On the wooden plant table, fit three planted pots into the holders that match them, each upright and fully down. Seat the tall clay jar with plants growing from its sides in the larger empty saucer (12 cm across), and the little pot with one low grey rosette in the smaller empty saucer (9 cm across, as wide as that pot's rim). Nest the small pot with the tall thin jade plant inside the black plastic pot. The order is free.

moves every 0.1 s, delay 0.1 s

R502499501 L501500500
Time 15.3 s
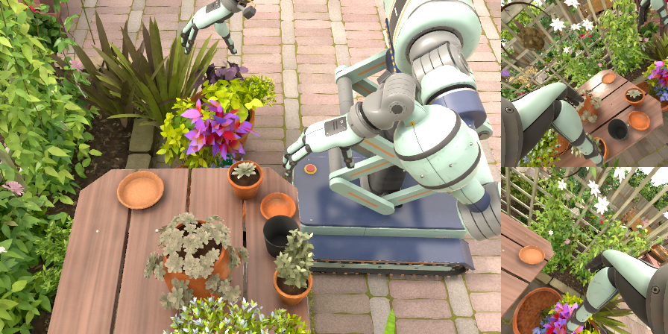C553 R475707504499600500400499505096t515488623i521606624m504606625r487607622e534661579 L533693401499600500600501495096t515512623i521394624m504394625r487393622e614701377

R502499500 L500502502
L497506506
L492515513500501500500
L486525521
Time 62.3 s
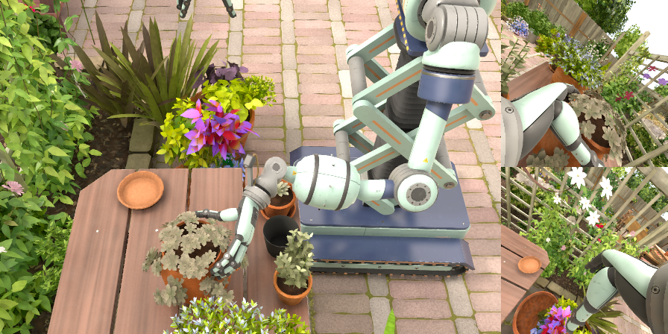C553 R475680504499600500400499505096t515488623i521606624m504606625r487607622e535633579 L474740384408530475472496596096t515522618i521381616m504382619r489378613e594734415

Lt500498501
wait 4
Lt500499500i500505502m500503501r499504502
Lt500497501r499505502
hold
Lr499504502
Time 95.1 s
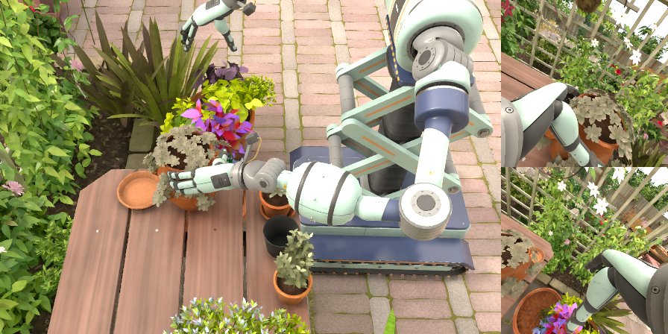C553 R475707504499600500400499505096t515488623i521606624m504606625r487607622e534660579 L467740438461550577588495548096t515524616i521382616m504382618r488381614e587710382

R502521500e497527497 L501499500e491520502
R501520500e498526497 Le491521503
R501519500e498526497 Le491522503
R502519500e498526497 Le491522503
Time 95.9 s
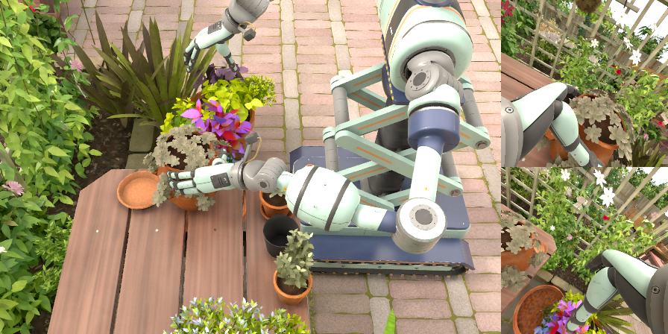C553 R475724504499600500400499505096t515488623i521606624m504606625r487607622e534677579 L467740438461550577588495548096t515524616i521382616m504382618r488381614e586722381

R501508500e498517496 Le490516504
R501507500e498514497 L502500500
R502506500e498512497
R501503500 L501500500
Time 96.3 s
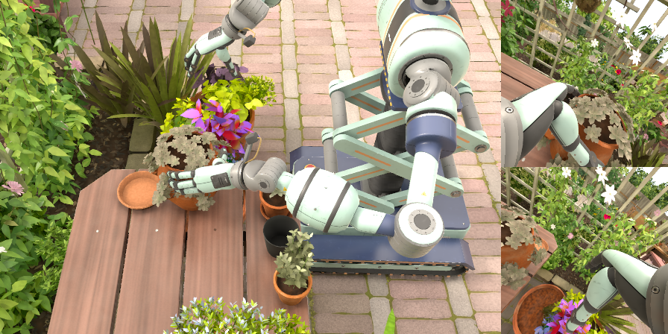C553 R475727504499600500400499505096t515488623i521606624m504606625r487607622e535681579 L467740438461550577588495548096t515524616i521382616m504382618r488381614e586724381

hold
hold
R502500500
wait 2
Ri500501500
Rt500495498i500507497m500503498r500501499
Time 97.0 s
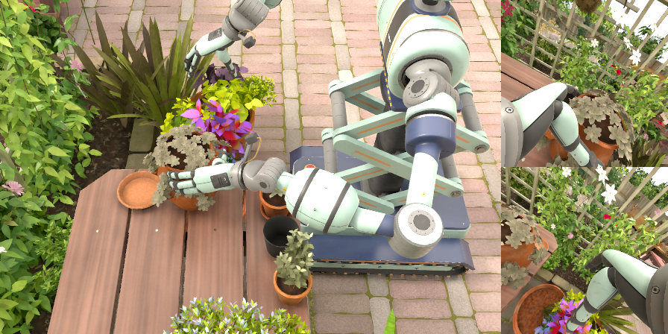C553 R475727504499600500400499505096t515488623i521606624m504606625r487607622e534681579 L467740439461550577588495548096t515524616i521382616m504382618r488381614e586725381

Rt500487494i500514493m500511494r500507496
Rt500481488i500519487m500515490r500514492
Rt500482487i500518486m500520485r500516490
Rt499488489i500512489m500514489r500516488
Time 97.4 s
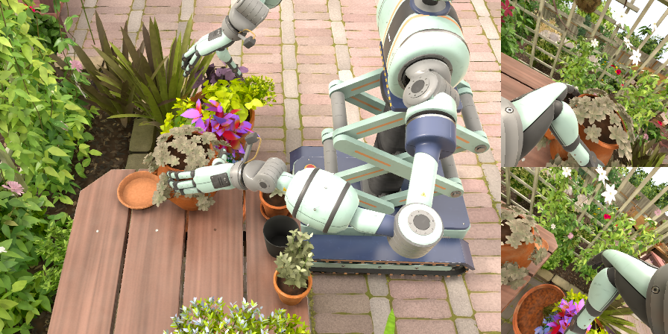C553 R475727504499600500400499505096t515470613i521622614m504621615r487619614e534681579 L467740439461550577588495548096t515524616i521382616m504382618r488381614e586725381

Rt500494494i500507493m500509493
Rt500497497r500507493
hold
R502500500499500500500
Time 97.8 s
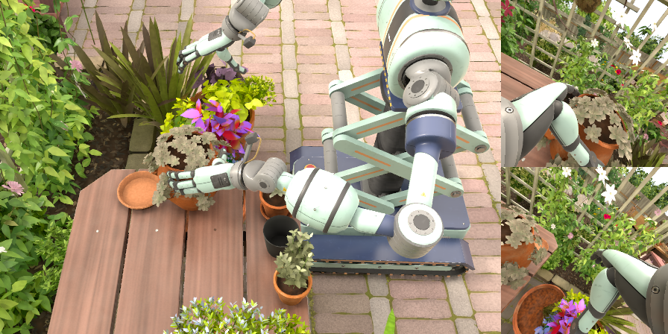C553 R475727504499600500400499505096t515464607i521629607m504630609r487630605e534681579 L467740439461550577588495548096t515524616i521382616m504382618r488381614e586725381

R502500498497500500500r500501500 L500500502
R503502496493500500500 L499501503
R504504492488499500500 L499501502
R504506490484499500500 Lt500499501i500501501m500502502r500503502
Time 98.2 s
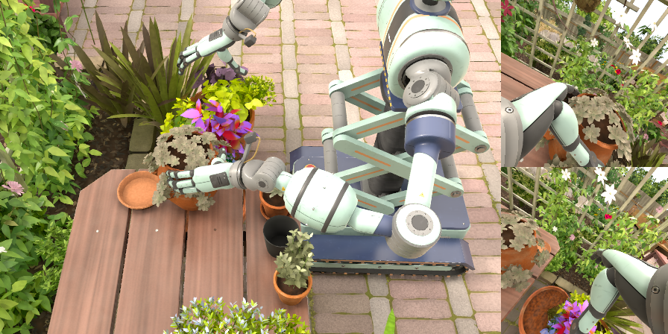C553 R475728502499599490400500504096t515464607i521629607m504630608r487631605e534683582 L467741439461550577588495548096t515524616i521382616m504382618r488381614e585726381

R505507488482499500500 Lt500496503i500503503m500504504r500505503
R505507487482500500500 Li500504503r500505503
R505508487482500500500 Lt500496502i500505503m500505503r500505503
R505508487481499500500 Li500506503m500506503r500504503
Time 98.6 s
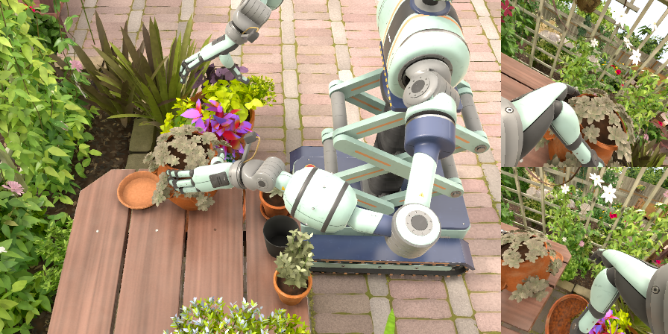C553 R477731496499594467400500504096t515464607i521629607m504630608r487631605e533688588 L467740439460550577588496548096t515521619i521385619m504385621r488386617e585726381

R505508487481499500500 Lt500498501i500502501m500506503r500504503
R505508487481499500500 Li501500500m500505503r499505503
R505508487481499500500 Lt500498501i500500499m500501500r499507503
R505509486481499499500 Lt500496503r499507502
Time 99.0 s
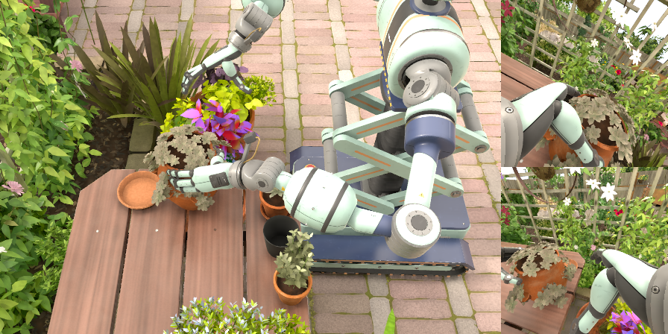C553 R478734489499582442400500502096t515464607i521629607m504630608r487631605e531699594 L466741439460550577588496548096t515518620i521387620m504390624r488389620e585726381

R505509485481499499500 Lr500501500
R505509483481500500500 Lt500495502i500498499
R504510481482500500500 Lt500490502i500502501m500503501r500501500
R503511478482499500500 Lt500478504i500509503m500507501r500503501
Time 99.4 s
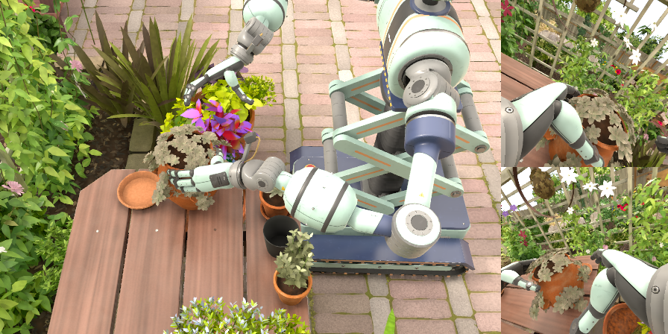C553 R479738480500560420400500501096t515464607i521629607m504630608r487631605e531716596 L467741439460550577588496548096t515514622i521386619m504390623r488391620e585726381

R502511478483499500500 Lt500469504i499515505m500512502r500506502
R503509480485500500500 Li499515504m500512501r500507502
R503507485489500500500 Lt499476503m500512502r500508502
R502504491493500500500 Li500514504
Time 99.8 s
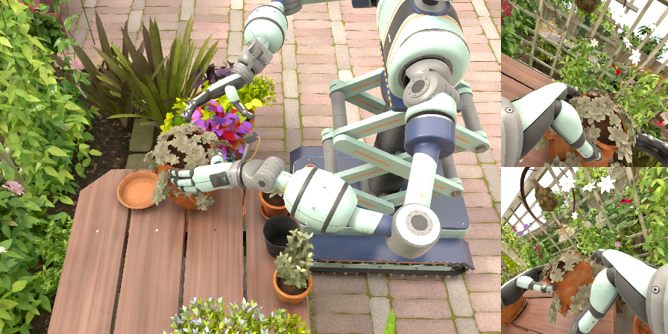C553 R480741472500543410400500500096t515464607i521629607m504630608r487631605e532729593 L467740439460550577588496548096t515507623i521389620m503392624r488392621e585725381

R501501496
Lm501512501r499503501
L501501499501499499500
hold
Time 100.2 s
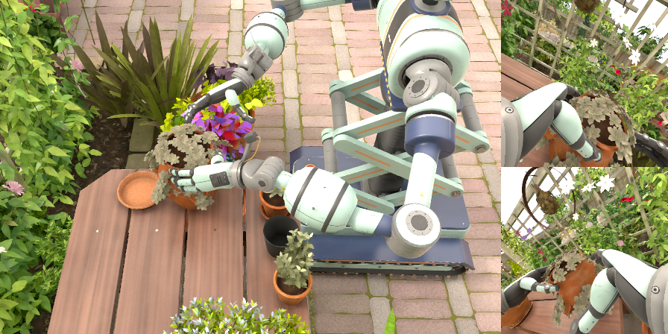C553 R480742470500539408400500500096t515464607i521629607m504630608r487631605e533734591 L467740440460550577588496548096t515507623i521390621m504392624r488393621e585726381

Li499512503r499508502
hold
hold
R502500499
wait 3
R501500498
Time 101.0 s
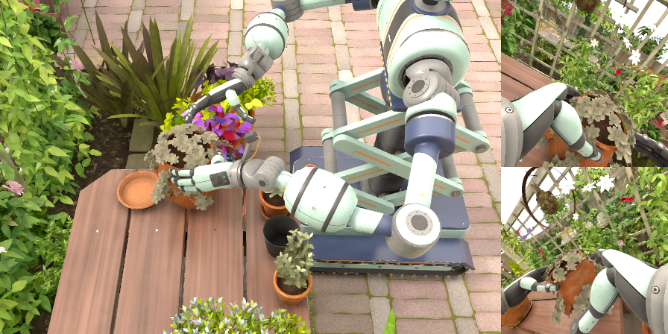C553 R480742470500539408400500500096t515464607i521629607m504630608r487631605e533734591 L467740440460550577588496548096t515507623i521390621m504392624r488392621e585726381

R500501495 Lt501477502
R498502491499500500500
R497503488
R498503488499500500500
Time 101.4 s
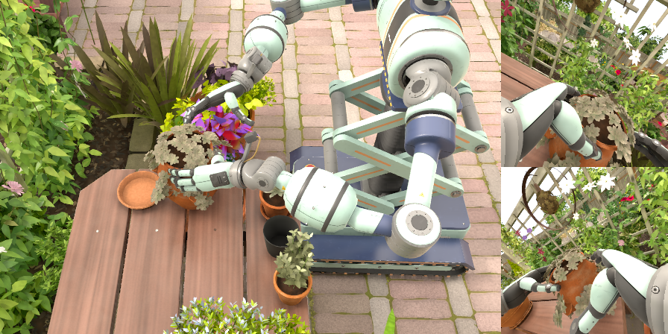C553 R478742468500538408400499500096t515464607i521629607m504631607r487631605e533735588 L467740439460550577587496549096t516506624i521388620m504390623r488391620e585725381

R499503488499499499500
R501502489 L502500502501501499500
R502502489m500497503
R503503488 Lt499480502i501515505r499509503
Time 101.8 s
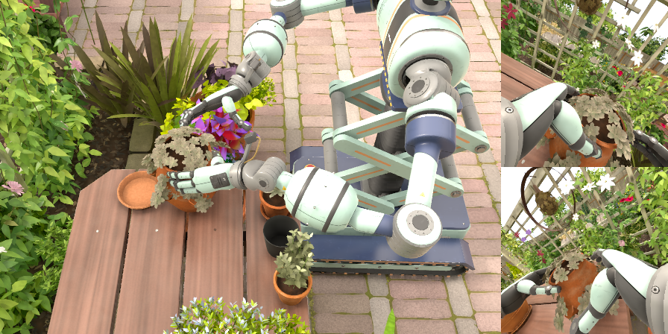C553 R477743465498538407400499502096t515464607i521630607m504634605r487631605e533736584 L466740438458551575587496550096t516504624i520387619m503389623r487391620e585725381

R504503487m500494504
R505503488 L502501507t498481502m502516503r499510503
R506503489m501492506
Rm501491506
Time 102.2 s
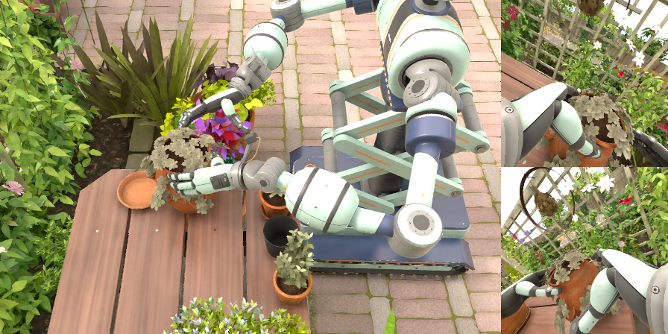C553 R476743463496538407400499504096t515464607i520630606m503635605r487631605e533737582 L466740437457551575586497551096t515504624i519387619m502389623r487390620e586725381

Ri502499501m502490507 Lt497481501m503516502
hold
Rm502489507
Rm502488508
R506502492499494498500m502488508 L501500510501504499500
R505501493498494498500i502500501m502487508 L500498511
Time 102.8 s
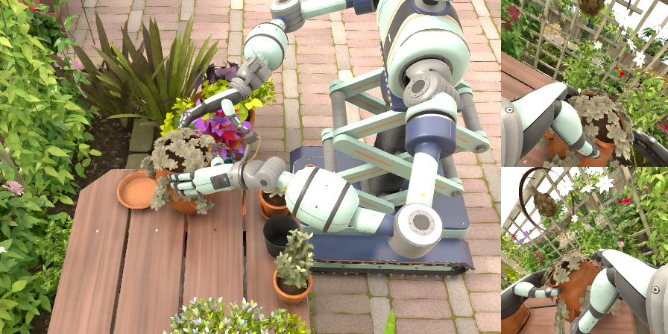C553 R476742463495537407400499505096t515464607i521629607m503633606r487631605e533737582 L466740437457552574586496552096t514504624i519387619m502389623r486390620e585725381

R503500496497494497500 L498496514500504498500t497483502i503516505r500511503
R503499498496494496500m502487508 L497494517498504497500
R502499500494494495500m502487507 L496493519497504496500
R501500501493494495500i499500500m503487508 L495493520496504496500
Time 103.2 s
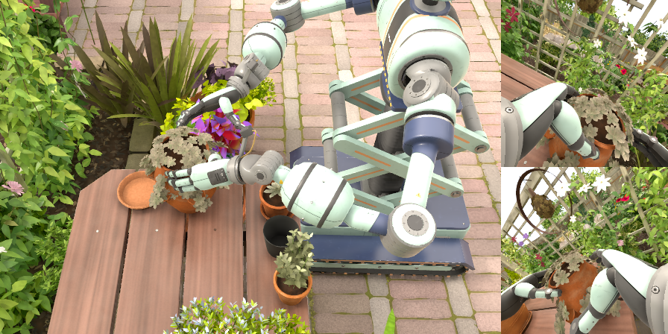C553 R474742465496533406400503505096t515464607i523630608m502632607r487631605e533739584 L465739439459556572585495552096t512505624i519387619m502389623r486391620e581727383

R501500501493494495500i499500499m504487507 L494494521496504496500
R501500501493494496500m505487507 L494494521496504496500
R502499500494493496500 L495494520496505496500t504476502i501515504m502512502r501504501
R503497498494493497500m506488507 L496494518497505497500
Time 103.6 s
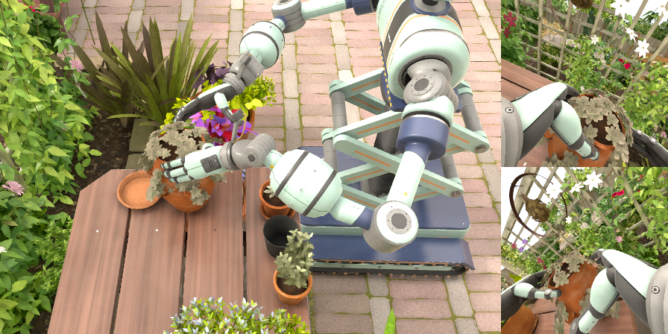C553 R472742469498525403401509504096t515464607i522630607m501630608r487631605e534741587 L462737444463565567585494552096t511504624i519388620m502389623r487390620e573729386

R505495496495494498500m507488507 L498494516499504498500
R507495493 L499494512500503499500
R509495492498494499500 L501493510
R509495492m506488506 L502493509501504500500t503479501i502517505m503515502
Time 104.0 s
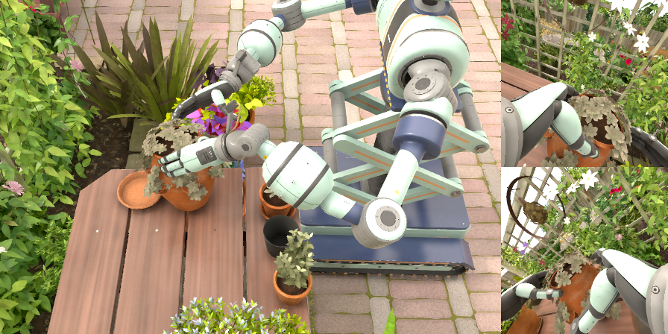C553 R470740471499521402401512504096t515464607i522630607m503630608r487631605e534740588 L461736446465568565585494552096t511502624i518386619m501388623r487389619e569729388

L502493508
R509497491
hold
Rm502491505 Lt508478502i502515504m503513502r498505502
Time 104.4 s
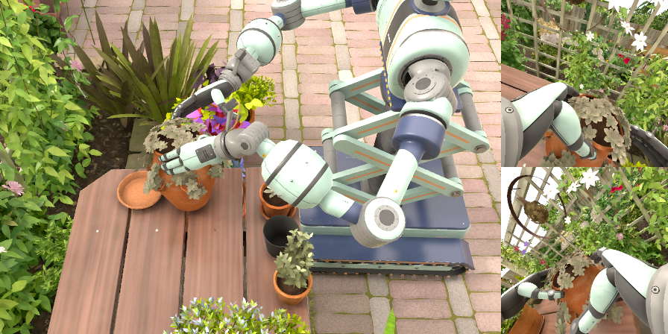C553 R471740470500521402401512503096t515464607i522630607m508628609r487631605e534740588 L461735446467568565586494550096t508503623i519388619m501388623r488389619e569729388

Rm501492505
R509498492500496501500 L502496503502501501500t509478502
R509497490502496501500m500493504 L503497500503501502500
R510496488503497502500 L505498495504501503500
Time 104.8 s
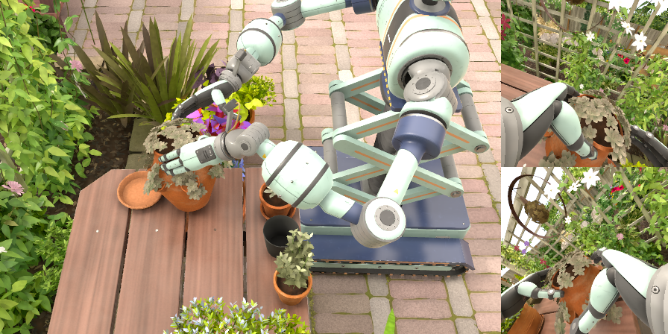C553 R471740470500523403401511503096t515464607i522630607m508628610r487631605e534739588 L461736446466567566586494550096t509504623i519388619m502389623r488389619e570729388

R510496486505497503500m499493503r501500499 L506500492506501504500
R510497485506498503500m499494503 L507501489507501504500
R509497486507499503500m498494503 L508502488507501504500t508477502i502514504m503512502r497505502
R508498488508499503500m498496502 L507503488508500505500
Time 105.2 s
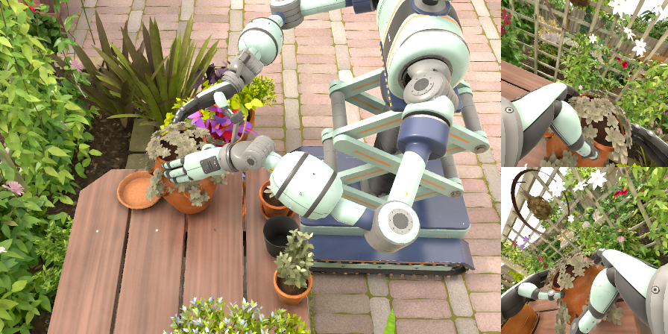C553 R473739466499530405400507504096t515464607i522630607m507627610r488631604e533736585 L463737441464562570587494549096t511504624i519388620m502389623r488390620e575728385

R508498491508499504500r500500501 L507503488508500505500
R507499494507499503500m497498501 L507504488507500504500
R507499496506500502500m497499501 L506502488506499504500
R505499499504500502500m497500500 L504502490504499503500
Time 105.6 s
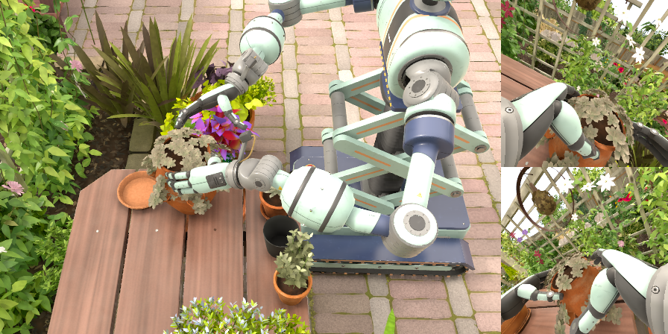C553 R475739462497541409400501504096t515464607i522630607m505626611r488631605e531730581 L466740436461551576587494548096t512505624i520389620m503390623r487391620e585725381

R503499503503499501500m498501499 L503500492
R500503510502498500500m500504498 L502500494
R499507516501496500500 L502500497t503476502i501513504
R498513524500494500500m501503498e501497523
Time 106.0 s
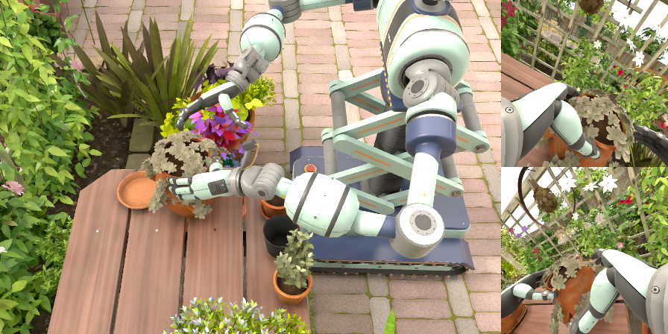C553 R475740466499544410400500501096t515464607i522630607m503629609r488631605e531729584 L466740434460550577587495549096t514505624i520389620m503390623r488391620e586724380

R497518529499493500500e502498526
R498527525498493500500e504505522
R499533518497494500500 Lt501476502
R500537510496496499500
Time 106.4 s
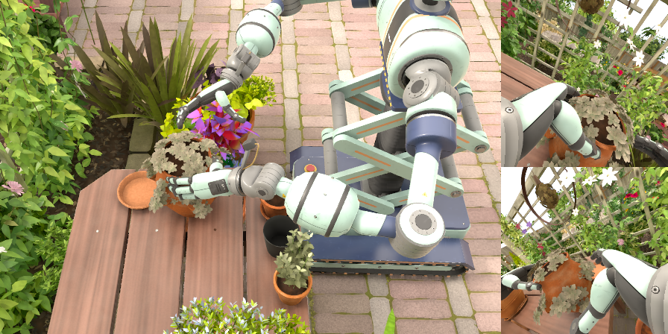C553 R474749475507542410400500493096t515464607i522630607m504630608r488631605e532730593 L466740434460550577587495549096t514505624i520389620m503390623r488391620e586724380

R501537504496498499500
R503532497497499500500
R504525494
R504518493
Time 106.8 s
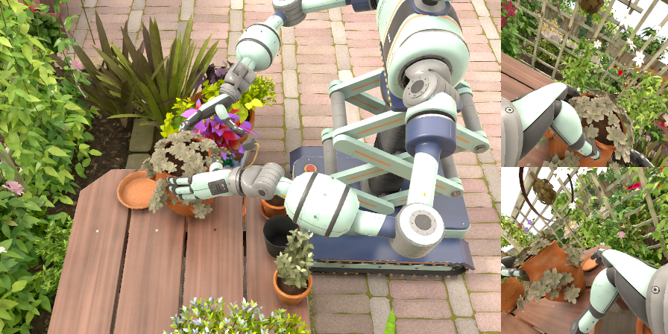C553 R474765476510537408401500489096t515464607i522630607m504630608r488631605e536742594 L466740434460550577587495549096t514505624i520389620m503390623r488391620e586725380

R504514494
R503508495
Lt500476502i501513504
hold
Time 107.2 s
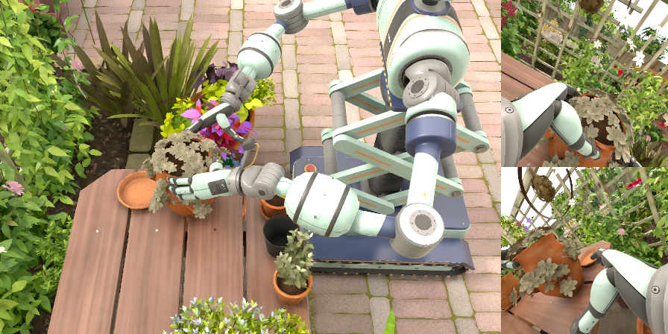C553 R474769475510537408401500490096t515464607i522630607m504630608r488631605e537745592 L466740434460550577587495549096t514505624i520389620m503390623r488391620e586725380

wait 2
R503500500
hold
R503499500
hold
R503499499500499500500
hold
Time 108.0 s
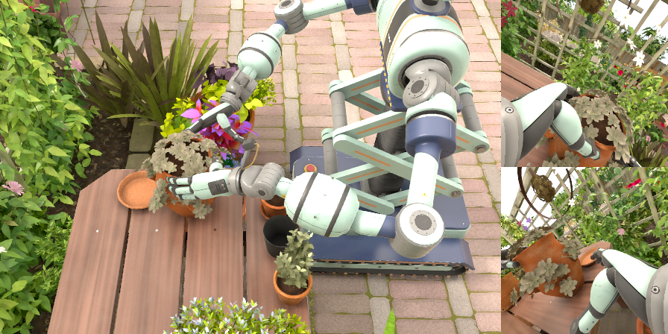C553 R474769475510537408401500490096t515464607i522630607m504630608r488631605e537745592 L466740434460550577587495549096t513505624i520389620m503390623r488391620e586725380

hold
R502500497 Lt499476502m502510502r497504502
R502500493
R501501487499499500500
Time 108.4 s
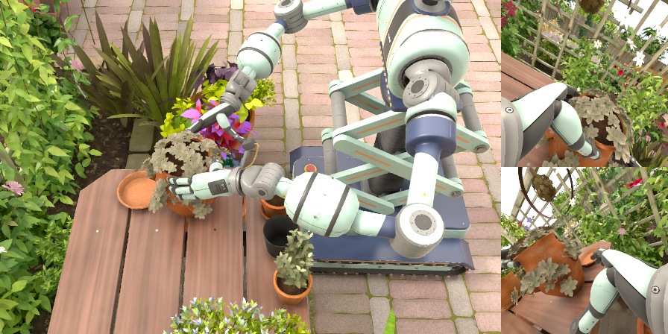C553 R474769474510537408401500489096t515464607i522630607m504630608r488631605e536745590 L466740434460550577587495549096t513505624i520389620m503390623r488390620e586725380

R501502484 Li502512504r497507502
R501501482499499499500
R501501483
R502500486
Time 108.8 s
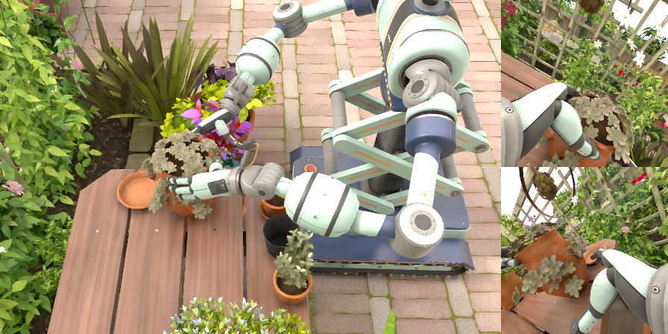C553 R473769467512536407401501487096t515464607i522630607m504630608r488631605e535744583 L466740434460550577587494549096t513505624i520389620m503390624r488391620e586725380

R504500488
R504498490
R504497492
R504494496
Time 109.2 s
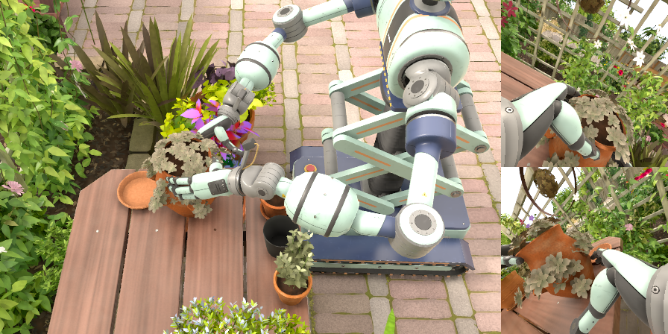C553 R474769462512536407401501487096t515464607i522630607m504630608r488631605e535744579 L466740434460550577587494549096t513505624i520389620m503390624r488391620e586725380

R503492498
R503493499
R503494499
hold
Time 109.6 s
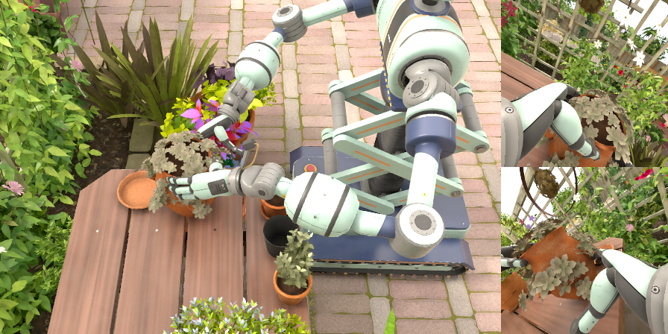C553 R474767462512536407401501488096t515464607i520629607m504630608r488631605e535743579 L466740434460550577587494549096t513505624i520389620m503390624r488391620e586725380

R503497500499499501500
Ri504500500
Ri504500501
Ri505500501
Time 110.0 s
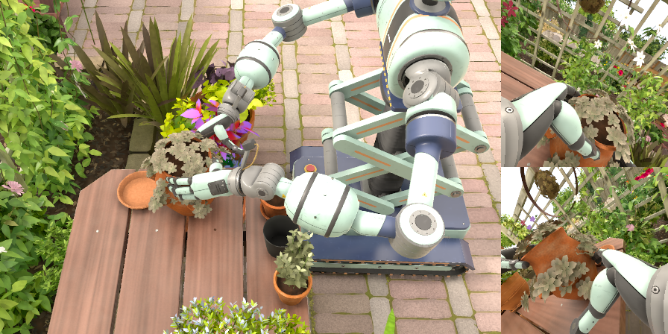C553 R474766462512535407401501487096t515464607i519630607m504630608r488631605e535743580 L466740434460550577587494549096t513505624i521389620m504390624r488391620e586724380

R504498498 L502499500
L502498500
R504497497i506500500 L502496500
R505496497 L502495500
R505495498i507500500 L502493500501500501500
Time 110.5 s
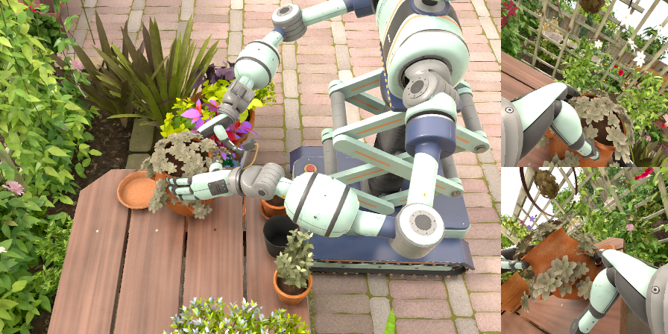C553 R473766461512535407401502488096t515464607i519630607m504630608r488631605e535743579 L466740433460550577587494549096t512505624i520389620m503390624r487391620e586724380

R505493499 L502491501t501475501r498505502
R504492499i508500501 L502489501
R504491499 L502488501
R505491499i509499501 L503488501t506477502m503511501r499507502
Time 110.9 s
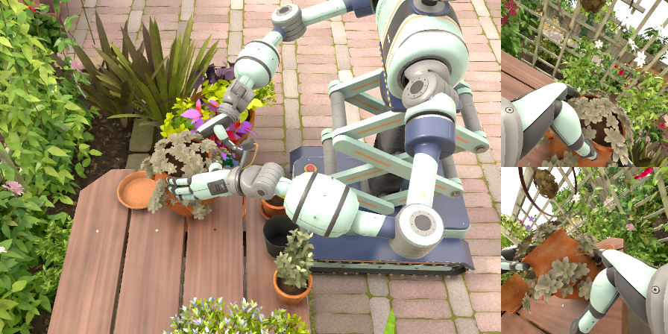C553 R473765461512535407401502488096t515464607i519630607m504630608r488631605e534742579 L466739433460550577587493549096t508503623i519389620m503390624r486390620e586724380

R505492499 L503488501
Ri510499501
Ri510499501 L502489501t507477502i502512503
R505495499
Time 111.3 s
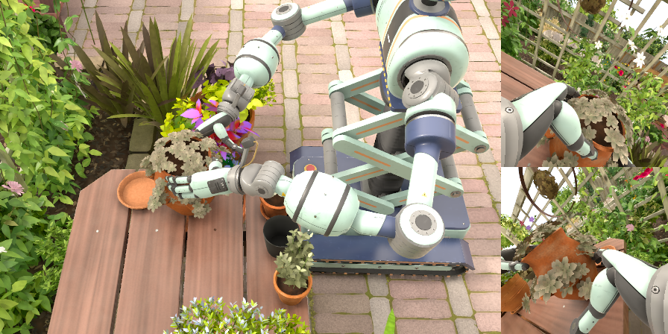C553 R473764461512535407401503488096t515464607i519630607m504630608r488631605e534742580 L466737433460550577587493549096t509504624i519389620m503390624r486391620e586724380

hold
Ri509499501
R505493500 L503489502
R505491502 L503487504
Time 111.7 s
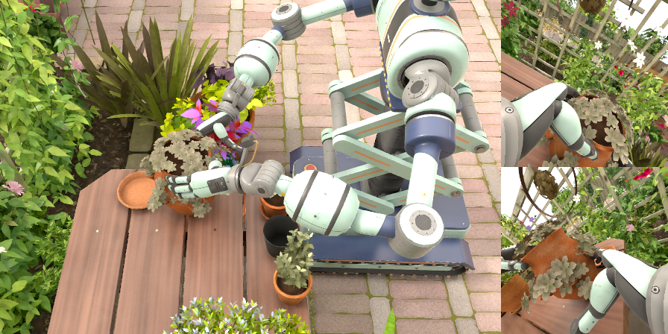C553 R473764461512535407401502488096t515464607i521630607m504630608r488631605e534742580 L466737433460550577587493549096t510504624i519389620m503390624r486391620e586724380

R504487505 L501483507t507476502i502512504m502511502r499506502
R502486508 L499482510
R499486510 L496481513
R497487511 L493483514
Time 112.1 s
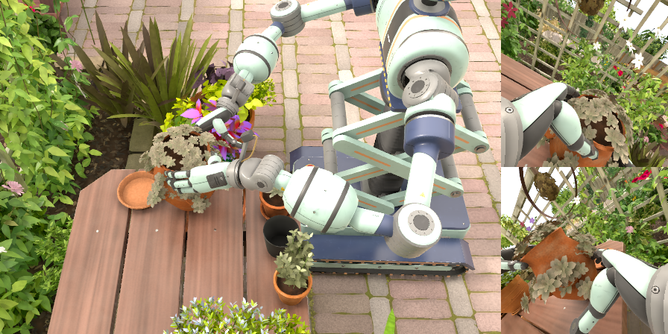C553 R473761464512535407401503488096t515464607i521630607m504630608r488631605e533738583 L465733436461550577587493549096t510504624i519389620m502390624r486391621e583725382

R493488512500499503500 L489485515500501502500
R490491511501500502500 L485487514500502502500
R487493508500501502500i508498500 L480489511501502502500
R485494505500502503500 L477490509501503502500
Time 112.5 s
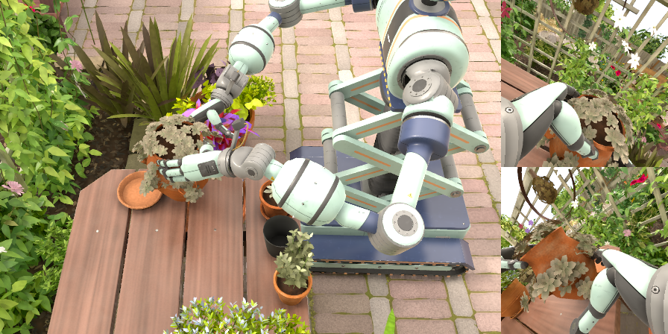C553 R468758469512535407401503489096t515464607i521630607m504630608r488631605e532733585 L460731441462550577587493548096t510504624i519389620m502390624r486391621e577729385

R484495502500502503500 L475491506500504502500t508476502
R483495499500503503500 L474490503500504502500
R484495497500504503500i508498502 L474491500501505502500
R486495494500505503500 L473491499501506502500
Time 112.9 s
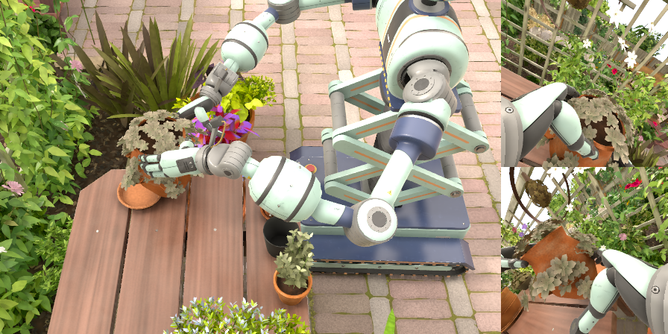C553 R457758470506535407400503494096t515464607i522630606m504630608r488631605e530727580 L447730443467550580590493542096t511504624i519389620m502390624r486391621e562733394

R487495492501506502500i507498502e500495472 L475492498500506502500
R490496490501506502500i507498502e501496471 L477492497500506502500
R492496490500505503500 L480493495501506502500
R494497490500504503500 L483493496501505502500
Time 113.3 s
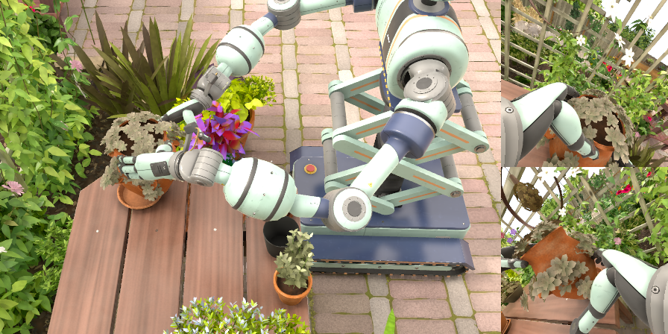C553 R449758467498536407400503504096t515464607i522631606m504630608r488631605e530728571 L436730441474550583594493534096t511504624i519389620m502390624r486391621e551732403

R496499492500503503500i507497502 L486495497500504502500
R500500494500502503500i507497502 L491496499500503502500
R504501496i507497503 L497497501
R507501497 L500497502501501502500
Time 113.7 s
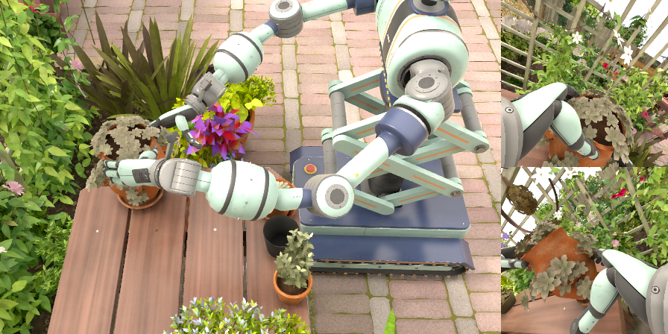C553 R444760465493535407400503509096t515464607i521630607m504630608r488631605e531728563 L430732439479550584596493528096t511504624i519389620m502390624r486391621e545730409

R509500499 L502497503
R510499500 L503496504501500502500
R511498500501499503500 L504494504
Ri508498501
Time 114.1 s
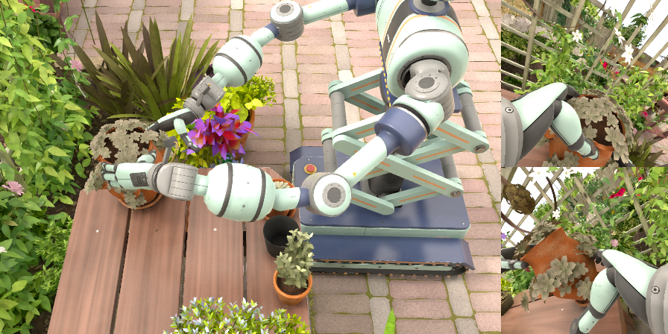C553 R443762465492535407400503509096t515464607i521630608m504630608r488631605e532728562 L429734439479550584596493528096t511504624i519389620m502390624r486391621e545731409

hold
hold
R511496501 L503492504
R510498502 L503494506
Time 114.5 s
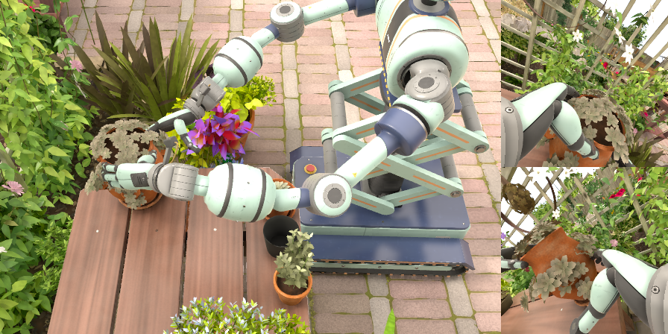C553 R443762465492536407401503510096t515464607i521630607m504630608r488631605e532729562 L429735439479550584596493528096t511504624i519389620m502390624r486391621e545731409

R510499502 L503495506
R510499502 L504496506
R511500501 L504496505t507475502i503512504m502510501
R511500501 L504497504
